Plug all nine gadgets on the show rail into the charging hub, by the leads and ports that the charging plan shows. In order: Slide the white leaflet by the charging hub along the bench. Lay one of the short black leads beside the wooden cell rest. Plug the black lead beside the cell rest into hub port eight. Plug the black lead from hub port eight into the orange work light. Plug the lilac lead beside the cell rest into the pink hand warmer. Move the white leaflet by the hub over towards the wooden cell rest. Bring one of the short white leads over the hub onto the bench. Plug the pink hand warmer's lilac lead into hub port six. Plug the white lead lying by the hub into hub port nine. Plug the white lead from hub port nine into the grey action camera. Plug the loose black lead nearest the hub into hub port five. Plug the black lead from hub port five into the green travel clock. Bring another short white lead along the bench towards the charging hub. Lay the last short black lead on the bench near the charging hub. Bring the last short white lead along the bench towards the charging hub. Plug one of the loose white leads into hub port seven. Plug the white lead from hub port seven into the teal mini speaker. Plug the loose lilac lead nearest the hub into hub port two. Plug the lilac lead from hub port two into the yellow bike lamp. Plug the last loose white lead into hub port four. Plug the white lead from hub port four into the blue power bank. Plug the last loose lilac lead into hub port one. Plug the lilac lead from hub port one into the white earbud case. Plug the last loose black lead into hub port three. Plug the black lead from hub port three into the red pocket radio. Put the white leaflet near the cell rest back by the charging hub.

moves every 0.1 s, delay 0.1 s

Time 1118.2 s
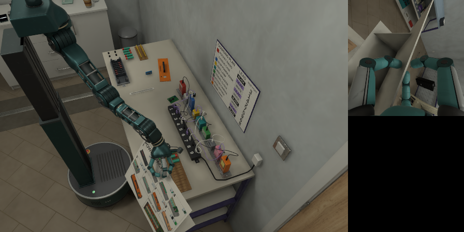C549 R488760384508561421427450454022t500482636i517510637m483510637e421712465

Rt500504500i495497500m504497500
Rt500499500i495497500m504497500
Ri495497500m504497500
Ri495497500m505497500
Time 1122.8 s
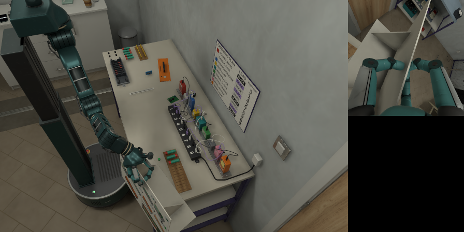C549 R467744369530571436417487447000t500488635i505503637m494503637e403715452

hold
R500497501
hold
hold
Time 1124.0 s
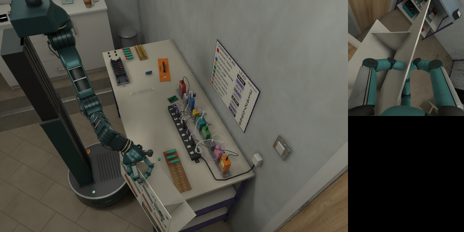C549 R467741370530571436416487447000t500488635i505503637m494503637e403715452

R502498517500501500500
R502499520
R503499524500502500500
R503499528
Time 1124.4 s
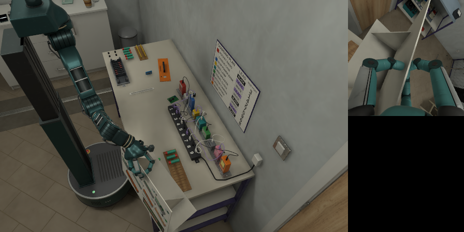C549 R468741376529571436416487447000t500488635i505503637m494503637e403720456

R503499532500502499500
R503499534
R503499537501502500500
R503499540501502500500
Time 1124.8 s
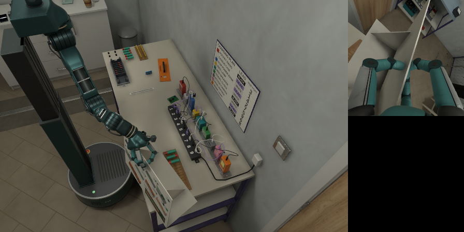C549 R470741389528571435415487449000t500488635i505503637m494503637e403727465

R502500543500502500500
R502500545500502500500
R501499546500503500500
R500499547500503500500
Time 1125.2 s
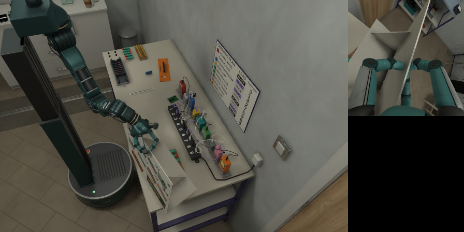C549 R471741406526571435413487452000t500488635i505503637m494503637e402734476

R499499549501503500500
R499499550501503500500
R498499550500503500500
R497500551500503500500
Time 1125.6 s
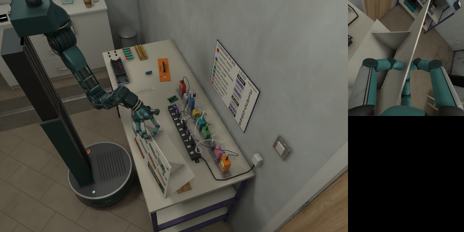C549 R470741426523571434411488456000t500488635i505503637m494503637e401740487

R496500550500503500500
R495500550501503500500
R493499548501503500500
R493499547
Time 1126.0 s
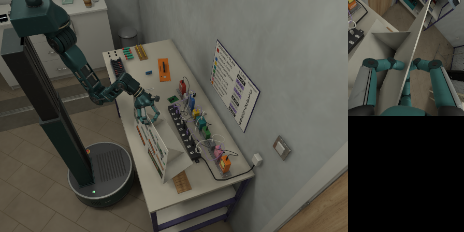C549 R469741447520571433409488459000t500488635i505503637m494503637e398744498

R492500547500502500500
R492499545500503500500
R491499543500503500500
R491499541501503500500
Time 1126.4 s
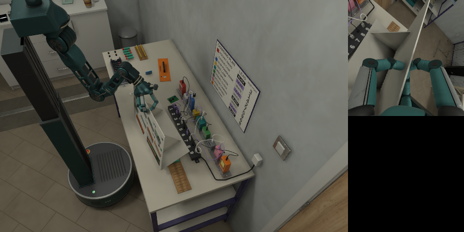C549 R466741467518571432408488462000t500488635i505503637m494503637e395746507

R490500539
R490500537500502500500
R491500533500502501500
R491499531500502501500
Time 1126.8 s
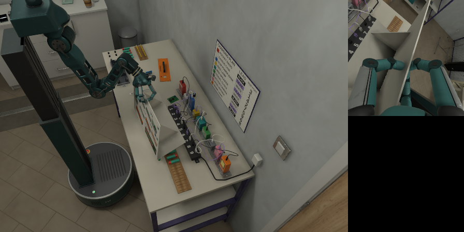C549 R462741483516571431407488465000t500488635i505503637m494503637e392747514

R492499527501502500500
R492500525501502500500
R493499521
R493499519500501500500
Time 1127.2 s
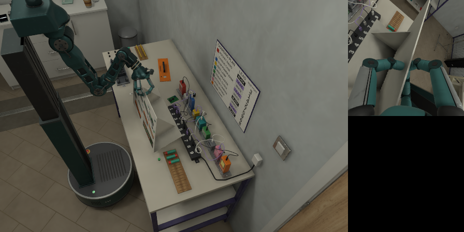C549 R458741495514571431406487468000t500488635i505503637m494503637e391747518

R495499515
R496500512500501500500
R497499508
R498499505
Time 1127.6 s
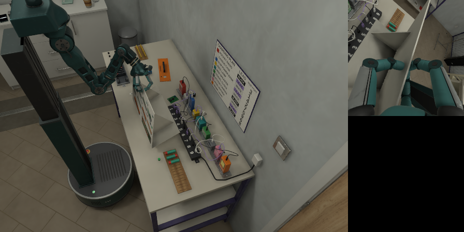C549 R456741501513571431406487469000t500488635i505503637m494503637e391747521

hold
hold
hold
hold
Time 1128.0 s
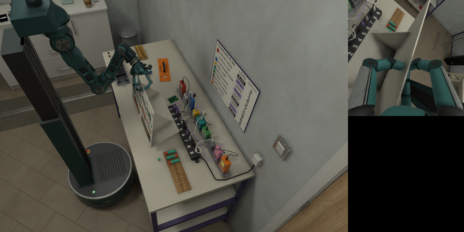C549 R456741503513571431406487470000t500488635i505503637m494503637e391747521

R499503500
R499507500
R498512500
R498515499
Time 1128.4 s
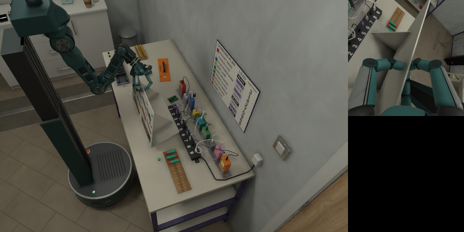C549 R455742503513571431406487470000t500488635i505503637m494503637e389747521

R498517499
R498517499
R498514499
R499509500
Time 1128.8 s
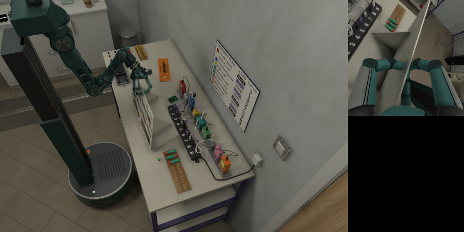C549 R455749502512571431406487470000t500488635i505503637m494503637e384749518

R502504501500500500500
R504501502500500501500
R509500503499500503500
R512501504498500505500
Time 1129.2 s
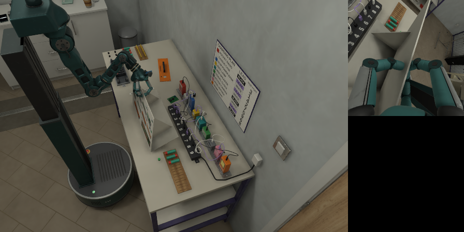C549 R455752502512571431406486470000t500488635i505503637m494503637e383749518

R516502506498500507500
R519503507498500508500
R521505508497500508500
R523506509497500509500
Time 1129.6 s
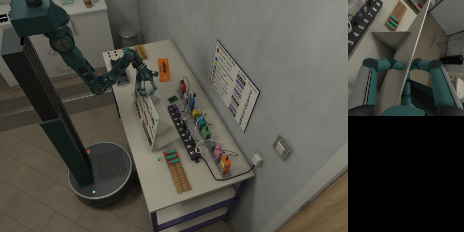C549 R462753504505570428407477470000t500488635i505503637m494503637e392747521

R523507509497500510500
R522508508497500510500
R521509507497500509500
R519510506497500508500
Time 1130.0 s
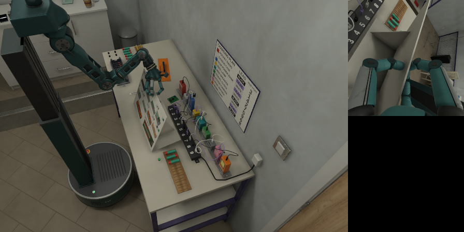C549 R471756508495566425412462472000t500488635i505503637m494503637e403742526

R516509505498500507500
R513507504499500505500
R509505503499499503500
R505503502500499502500
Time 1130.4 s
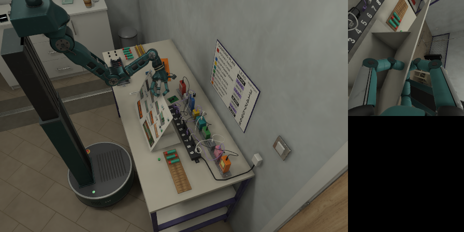C549 R478759510488562422416452475000t500488635i505503637m494503637e412737529

R502501501500500501500
hold
hold
Rt500510493i483490485m516491486
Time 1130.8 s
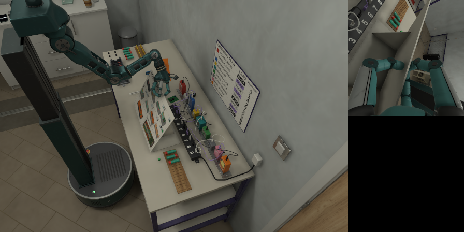C549 R479760511487561422417449475000t500488635i505503637m494503637e413735529

Rt500503498i494496496m506497496
Rt500499500i501500500m499500500
Rt500498500
Rt500498500i502501500m499501500
Rt500498499i502501499m498501499
Rt500494500i505503499m494503499
Rt500489501i512507499m488507499
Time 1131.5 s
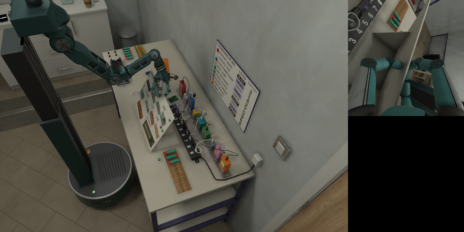C549 R479760511487561422417450475006t500484635i508505637m492505637e413735529

Rt500491501m490506500
Rt500496501
Rt500502500
hold
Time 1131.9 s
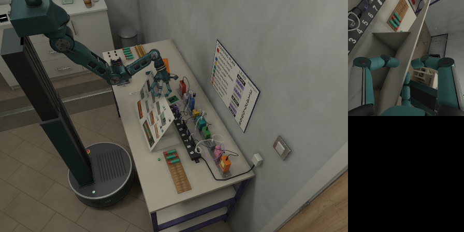C549 R479760511487561422417450475029t500475636i519511637m481511636e413735529

Rt500502500
hold
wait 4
R501497501
R503494501
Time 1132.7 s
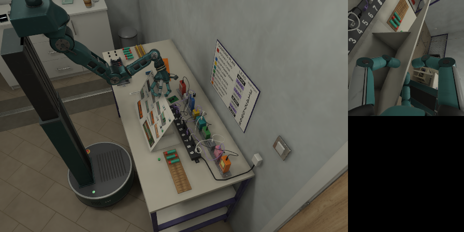C549 R479760511487561422417450475028t500478636i520511637m481511637e413735529

R506489502
R508485503
R512479504
R514476505
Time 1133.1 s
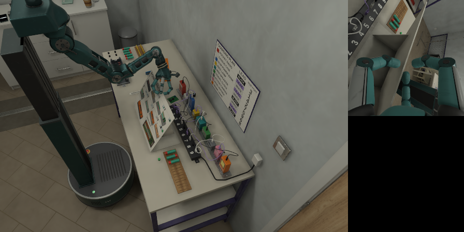C549 R482755512487561422417450475028t500478636i520511637m481511637e416733530

R515473505
R514471505
R509468506501500498500
R503468507501500497500
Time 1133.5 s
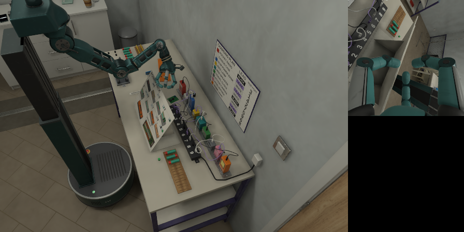C549 R488743514487561422417450474028t500478636i520511637m481511637e423727533

R499479505501500497500
R499492502
hold
hold
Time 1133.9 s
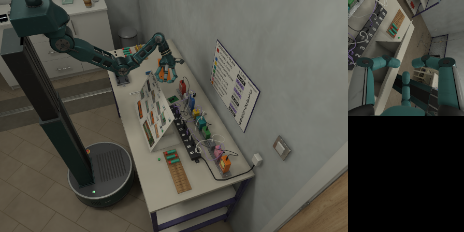C549 R488736515489563423416453474028t500478636i520511637m481511637e425724534

hold
hold
hold
R500500499
hold
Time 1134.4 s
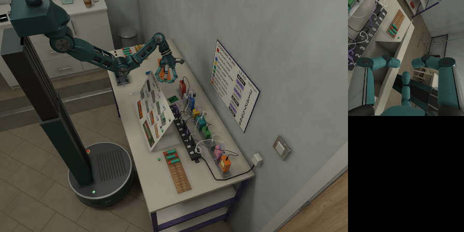C549 R488736515489562423416453474028t500478636i520511637m481511637e426724535

hold
R500500500
hold
R499493501501500498500t500494500i505503500m495503500
R497481502502500493500t500489502i510506502m490506502
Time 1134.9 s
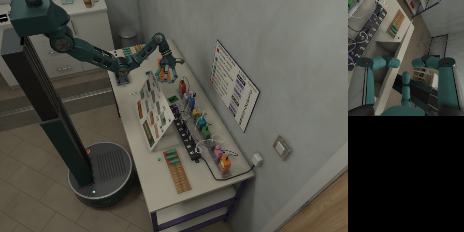C549 R488736515489563423416453474028t500477636i520511637m481511637e426724534

R494471503504500488500t500487507i514508509m486508509
R491466504506500485500t500484515i515509515m484509515
R488467503506500483500t500483514i515509513m485509513
R485470502506500482500t500482508i515509507m484509507
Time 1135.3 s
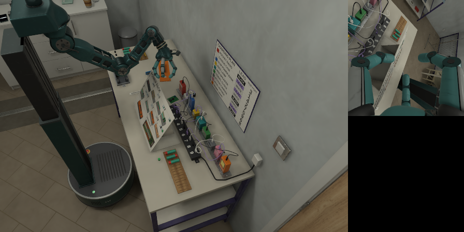C549 R486724517502569427409471471065t500460648i536521648m464521648e425725535

R483476500506500484500t500481502i515509502m485509502
R482481499505500486500t500484500i514508501m486508501
R483487498504501488500t500489500i510506500
R487492499503501491500t500495500i505503500m495503500
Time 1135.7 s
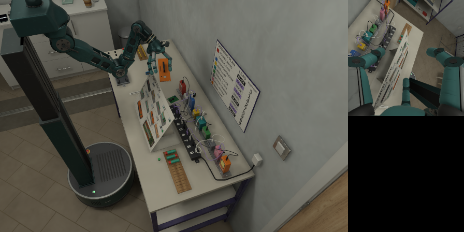C549 R479715517518572433405496469107t500438653i553531653m447531653e421728536

R491496499502501494500
R495498500501500497500
R498499500
hold
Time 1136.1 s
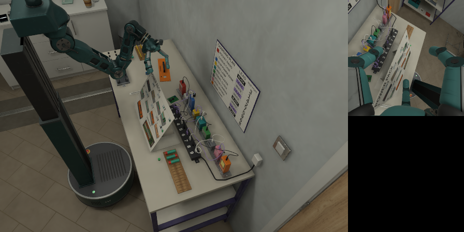C549 R476713517524572435405504469113t500435653i556533653m444533653e418730536

R500500500
hold
hold
hold
